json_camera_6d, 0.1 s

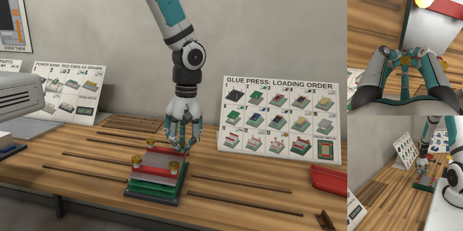R 26 86 589, -5 95 32, -59 -29 76, 21, tips 0 -18 145, 18 -7 146, 12 15 146, -11 14 146, -17 -5 145. Base. Camera 361, 4 -95 -32
{"arm": {"position": [0.026, 0.086, 0.589], "rotation": [-0.807, 0.152, -0.571, -0.589, -0.285, 0.756], "gripper": 0.021, "thumb": [0.000, -0.018, 0.145], "index": [0.018, -0.007, 0.146], "middle": [0.012, 0.015, 0.146], "ring": [-0.011, 0.014, 0.146], "little": [-0.017, -0.005, 0.145]}, "base": [0.000, 0.000, 0.000]}

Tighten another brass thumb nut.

{"arm": {"position": [0.026, 0.085, 0.589], "rotation": [-0.982, 0.014, -0.190, -0.184, -0.324, 0.928], "gripper": 0.005, "thumb": [0.000, -0.008, 0.139], "index": [0.000, 0.004, 0.134], "middle": [0.000, 0.001, 0.135], "ring": [0.001, -0.001, 0.134], "little": [0.000, -0.002, 0.135]}, "base": [0.000, 0.000, 0.000]}
